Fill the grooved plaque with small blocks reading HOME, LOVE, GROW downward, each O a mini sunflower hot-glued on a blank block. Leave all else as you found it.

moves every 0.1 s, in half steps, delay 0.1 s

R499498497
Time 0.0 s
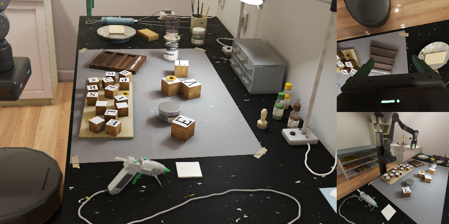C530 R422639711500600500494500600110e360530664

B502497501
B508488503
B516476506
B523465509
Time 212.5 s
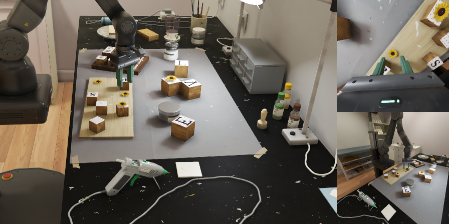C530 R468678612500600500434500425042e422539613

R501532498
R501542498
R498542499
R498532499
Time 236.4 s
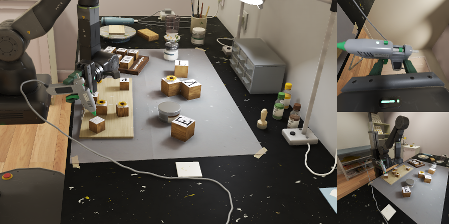C530 R429653542459505409494400497054e451559603

R498498499498500499490
R498498499498500499490
R497500501501500498490
hold
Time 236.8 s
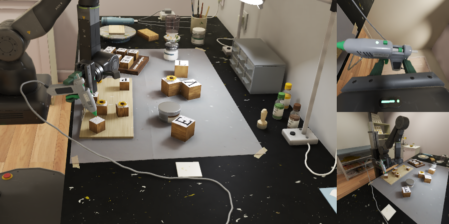C530 R429653542459504409494400498051e451560603

hold
R498498499
hold
hold
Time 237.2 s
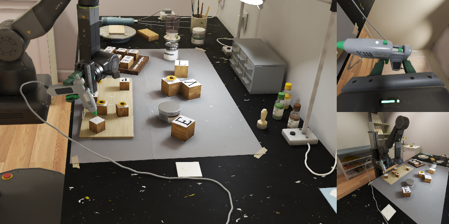C530 R429653542459505409493400497051e450559603

hold
R502486495500500500506
R509472484
R527464459
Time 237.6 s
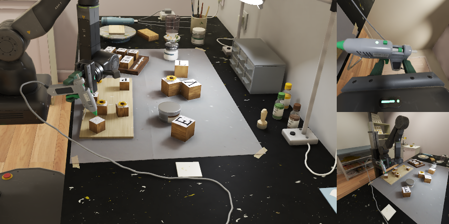C530 R430652541459505409493400497050e450558602

R546466435499500497506
R556482424501496487500
R558498423505492478506
R560512419508490473500
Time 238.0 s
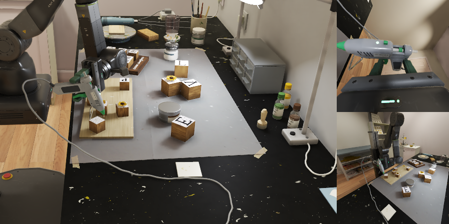C530 R439646529459508409489401496053e444553590

R563520416509488469500
R566524415508488466506
R565522417508488466500
R565522417510488467500
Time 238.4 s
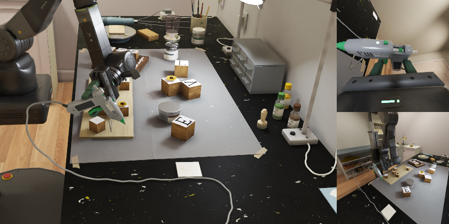C530 R452650511469521407468406489054e441552576

R565522417510488467500
R567522418508488466500
R567522418508488466500
R567522418510488467500
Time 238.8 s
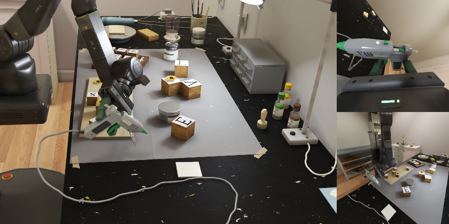C530 R467654492483533407448417480054e439555564

R564526424509488469500
R550538441507490475500
R531554464505494483500
R516570483501496492500
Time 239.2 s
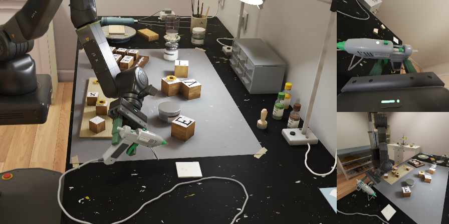C530 R480661476497541409434431471054e439560553

R505578498
R499568502
R497552501501500498500
R497534501
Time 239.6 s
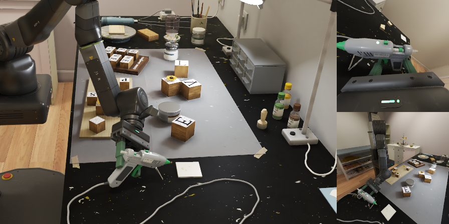C530 R482676474500542409432433469054e445571546

R498522504
R498510504
R499502502500500500512
hold
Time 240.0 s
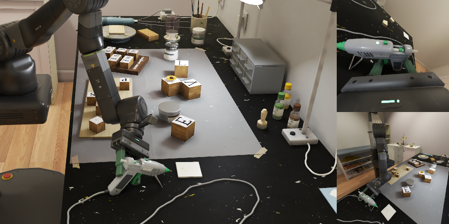C530 R482682474500542409432433470054e447576544

hold
hold
R497498501
hold
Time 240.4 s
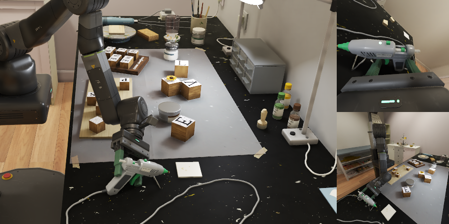C530 R482682474500542409432434469066e447576544

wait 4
R499496502
hold
hold
hold
R496494500500500500510
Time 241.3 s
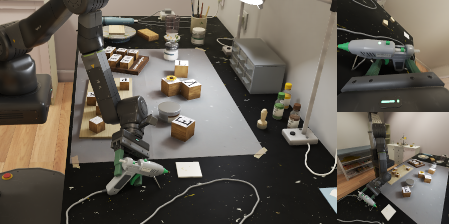C530 R482682474500542409432434469066e447576544

R494492499
hold
R496494505
R496490520
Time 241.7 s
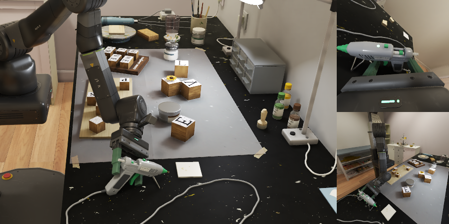C530 R481681473500542409432434469076e446575544

R497482536
R499476546
R498474549
R498464545
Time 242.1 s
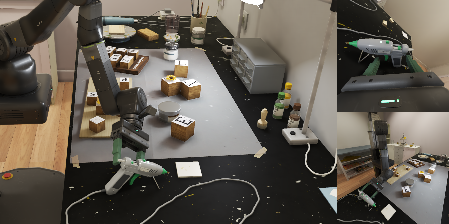C530 R481677481500542409432434469076e446571549

R497450540500500500466
R493436545503500499500
R489432554505500498500
R480454574512502499500
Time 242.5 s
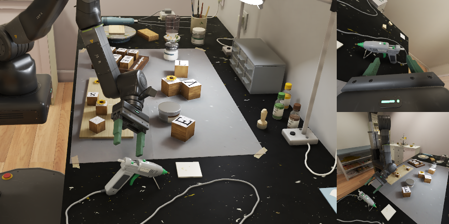C530 R481666491501544410431435468071e443562558

R471484594521504498500
R468500606523504497500
R467506610525502498500
R467508610527502499500
